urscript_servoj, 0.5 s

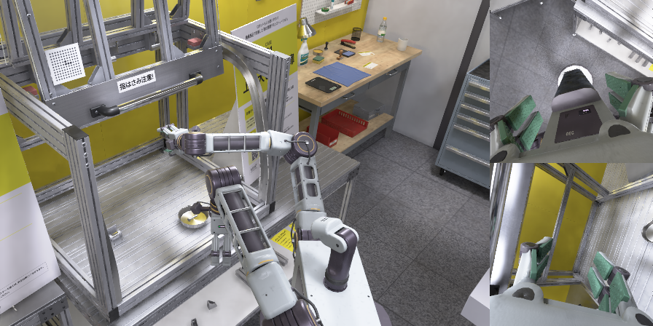R joints 2 120 15 103 -120 80 -18, 565 -633 603, 51 -76 -42, -29 30 -91, 74. L joints 154 15 -103 86 -29 101 -110, 350 -42 625, 0 0 -100, 0 -100 0, 112. Torso joints 344. Camera 353 877 1555, -5 -82 -57, -100 2 5
servoj([0.0416, 2.0868, 0.2647, 1.7984, -2.0969, 1.4000, -0.3177]) # right
rq_move(87) # right
servoj([2.6956, 0.2634, -1.7993, 1.5016, -0.5045, 1.7634, -1.9263]) # left
rq_move(0) # left
set_torso([0.344])

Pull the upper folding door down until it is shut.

servoj([-0.1964, 2.3186, 0.4373, 1.5557, -2.1539, 1.3082, -0.2499]) # right
servoj([2.6959, 0.2631, -1.7987, 1.5034, -0.5036, 1.7615, -1.9247]) # left
